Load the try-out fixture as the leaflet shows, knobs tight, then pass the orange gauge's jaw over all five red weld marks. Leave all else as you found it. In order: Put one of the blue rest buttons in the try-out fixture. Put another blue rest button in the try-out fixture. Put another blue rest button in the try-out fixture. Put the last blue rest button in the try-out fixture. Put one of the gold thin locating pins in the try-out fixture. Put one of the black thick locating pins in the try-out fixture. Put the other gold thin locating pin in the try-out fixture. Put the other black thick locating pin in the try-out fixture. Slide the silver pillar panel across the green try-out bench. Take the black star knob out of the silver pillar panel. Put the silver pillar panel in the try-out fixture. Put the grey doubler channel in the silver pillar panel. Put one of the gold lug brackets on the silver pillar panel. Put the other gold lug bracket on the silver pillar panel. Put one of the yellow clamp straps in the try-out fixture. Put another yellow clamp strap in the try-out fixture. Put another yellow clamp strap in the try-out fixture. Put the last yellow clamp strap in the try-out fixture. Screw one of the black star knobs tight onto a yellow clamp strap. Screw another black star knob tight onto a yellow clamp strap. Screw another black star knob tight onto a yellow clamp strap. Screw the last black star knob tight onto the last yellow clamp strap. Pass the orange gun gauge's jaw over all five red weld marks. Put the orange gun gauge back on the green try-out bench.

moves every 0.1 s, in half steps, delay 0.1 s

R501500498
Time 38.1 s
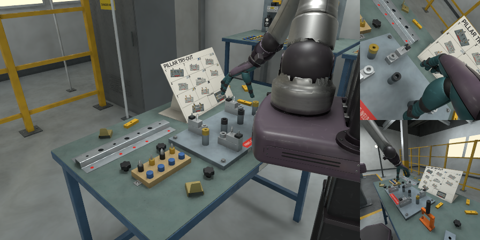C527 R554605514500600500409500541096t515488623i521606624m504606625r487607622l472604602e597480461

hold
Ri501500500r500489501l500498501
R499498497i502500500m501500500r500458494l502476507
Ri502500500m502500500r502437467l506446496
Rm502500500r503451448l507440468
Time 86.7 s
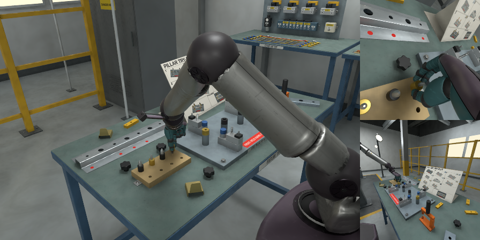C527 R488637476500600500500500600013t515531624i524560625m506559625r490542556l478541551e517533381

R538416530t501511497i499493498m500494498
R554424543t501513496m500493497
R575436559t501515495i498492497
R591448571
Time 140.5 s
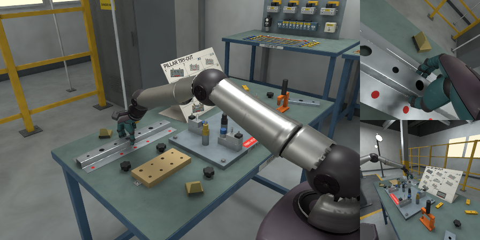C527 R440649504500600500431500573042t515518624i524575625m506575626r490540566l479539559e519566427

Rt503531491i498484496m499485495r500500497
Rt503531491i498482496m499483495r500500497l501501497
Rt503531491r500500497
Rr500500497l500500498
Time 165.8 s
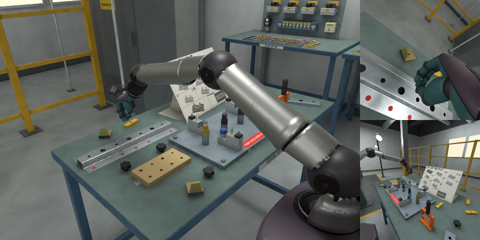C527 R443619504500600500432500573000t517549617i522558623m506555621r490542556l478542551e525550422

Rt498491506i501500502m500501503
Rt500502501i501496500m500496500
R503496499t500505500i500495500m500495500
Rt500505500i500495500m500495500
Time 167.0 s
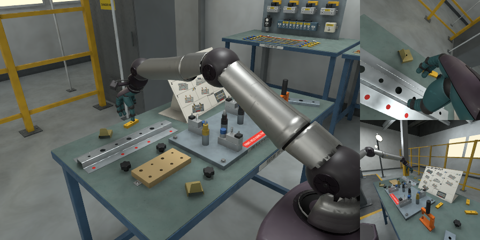C527 R443626503500600500432501573062t515508625i524585626m506584625r490540566l478539560e523555424

R496562498
hold
hold
hold
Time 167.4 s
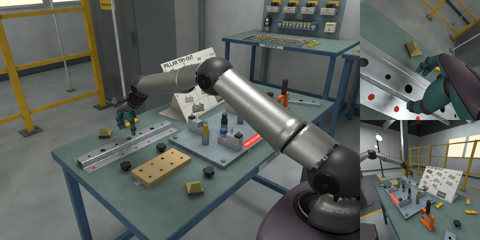C527 R441636503500600500432500573064t515507625i524586626m506586626r490540566l478539560e522558425

hold
R503524499t500502500m500497500
R503546499t500504500i500498500
R503566499m500497500
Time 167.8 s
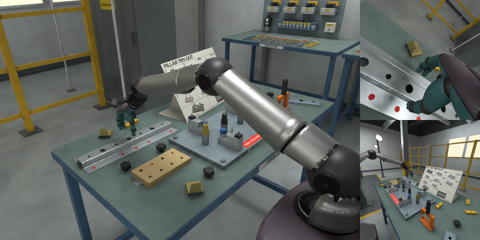C527 R442638503500600500432500573063t515508625i524586626m506585626r490540566l478539560e522559425

R503566499502498501500t500504500i500497500m500495500
R503552499t500504500i500497500m500495500
R503532499t500504500i500497500m500495500
Rt500504500i500496500m500495500
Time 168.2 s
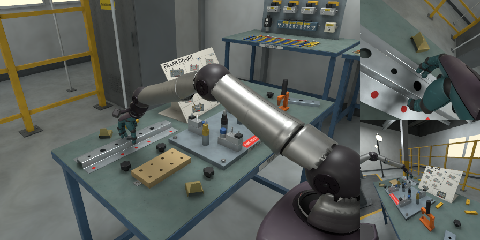C527 R442648503500600500431500573053t515513625i524582626m506579626r490540566l478539560e520563426

Rt500504500i500496500m500494500
Rt500504500i500495500m500494500
Rt500504500i500493500m500500499
Rt500504499i500493499
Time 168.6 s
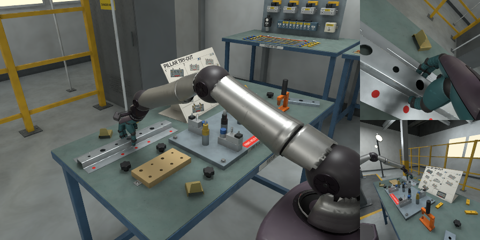C527 R441649503500600501431499573044t515517625i524577626m506575626r490540566l478539560e520564426

Rt500500499i500497499m500498499
Rt500511498i499493498m500491498r500500499l501500499
Rt501523495i498487497m500486497r500500497l501500497
Rt502532491i498483496m499483495
Rr500500497l501500497
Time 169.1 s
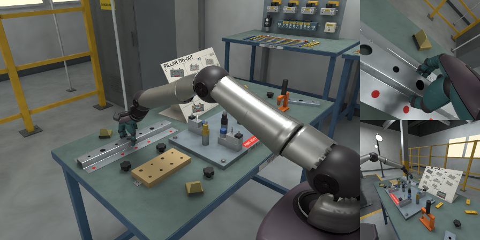C527 R441649503500600500431500573041t515519624i524575625m507574625r490540564l479539558e520564426

Ri498483496r500500497l501501497
Rr500500497
Rr500500497l500500498
Rr500500497l500500498
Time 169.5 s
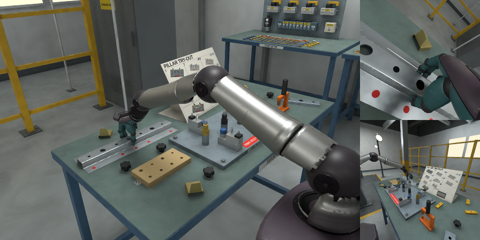C527 R441649503500600500431500573040t515520624i524575625m506574625r490540561l479540555e520564426

hold
Rr500501498l500501498
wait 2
R503494499r499501499l500501499
R503488499
R503464499
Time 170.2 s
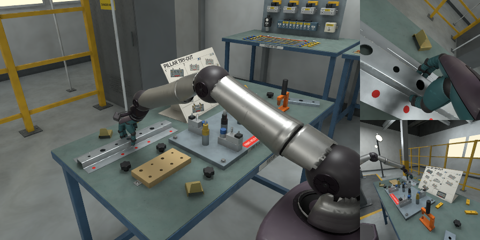C527 R441649503500600500431500572040t515520624i524575625m506575625r490542557l478541551e520564426

R504432500r500501499
R509390500
R513358501
R523358499t502516495i499489498m500490498r500501499
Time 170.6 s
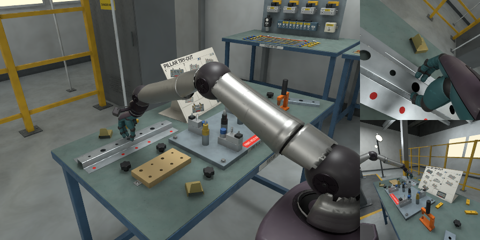C527 R442638504499600501431499573002t517543618i522560622m505561621r490542556l478541551e523557425

R530360503m500493499
R532382504t498484508i502505504m501504505r500498510l501498509
R524422502t498486508i502504503m501504505r500497510
R513464501t498490506i501501502m501502504
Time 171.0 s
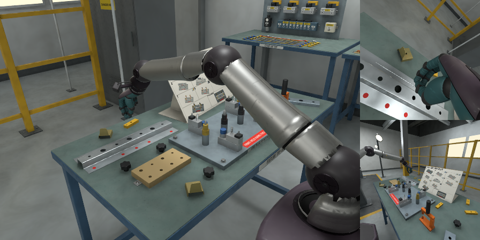C527 R446618504500600501431499573002t516542621i523560624m506558623r490541561l479540556e528548422

Rt499501502i500496501m500497501l500500502
Rt500506500i500495500m500495500
R503498499t500502500i500498500m500499500
Rt500484500i500513500m500515500
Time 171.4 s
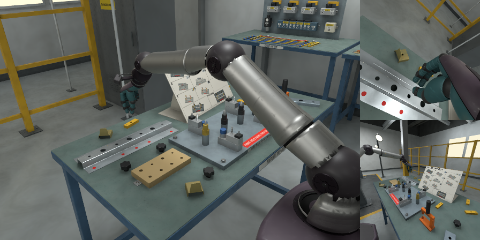C527 R447616504500600500431500573002t515539625i524557626m506555625r490540566l479539560e528547422

Rt500471500i500525500m500523500
Rt500472500m500526500
Ri500517499m500517500
hold
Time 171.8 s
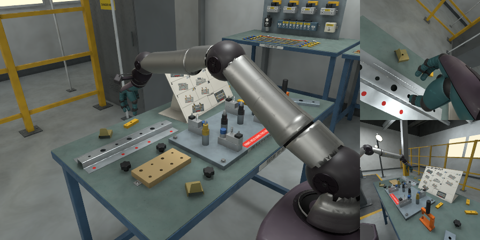C527 R447616504500600500431500573054t515512625i524580626m507581626r490540566l479539560e528547422

hold
Ri500501500
hold
hold
R499522497
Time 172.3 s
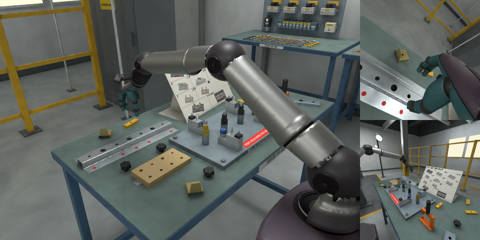C527 R447616504500600500431500573063t515508625i524586625m507586626r490540566l479539560e528547422

R493548496
R487586495
R482612495t500503500i500496500m500497500
R480628496500502500500t501505499m500497499l500500499
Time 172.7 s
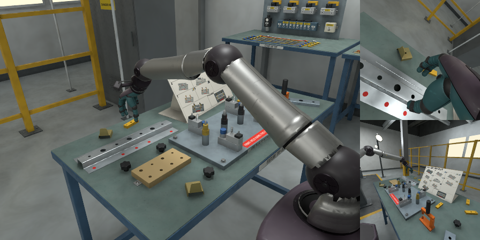C527 R445626504500600500431500573062t515508625i524585625m507585626r490540566l479539560e525552424

R481630494t500503500m500497500l500500499
R487612495t500506500i500496500m500495500r500500499
R495590497t500504500i500495500m500495500r500500501l500500501
R500558500i500495500m500495500r500500501l500500501
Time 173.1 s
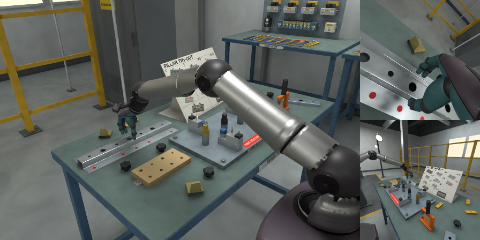C527 R442645503500600500432500573050t515514625i524580625m507580625r490540566l479539559e521561426

R503532499t500504500i500495500m500495500
R503512499t500504500i500495500m500495500
Rt500504500i500495500m500495500
Rt500504500i500498500m500498500r500500499
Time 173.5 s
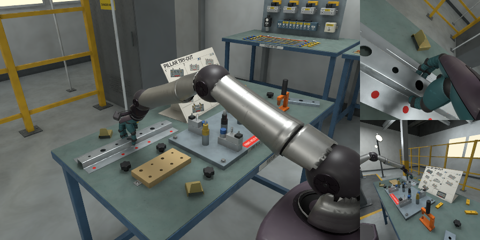C527 R442649503500600501432499573043t515517625i524575626m507575626r490540566l478539560e520563426

Rt501516497i499493499m500492498r500500497l501500498
Rt502527493i498487497m499487496l501500497
Rt503530491i498484496m499485495r500500497
Rt503531491i498482496m499483495r500500497l501500497
Rr500500497
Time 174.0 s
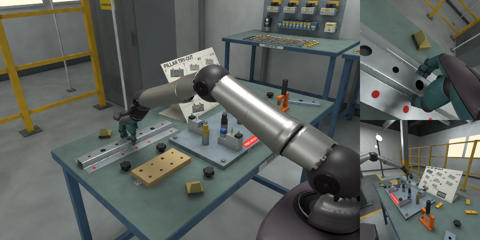C527 R442649503500600501432499573040t515520624i523574625m506575625r490540563l479539557e520563426

Ri499483496r500500497l500500498
R503502499r500500497l500500498
hold
Rr500501498l500501498
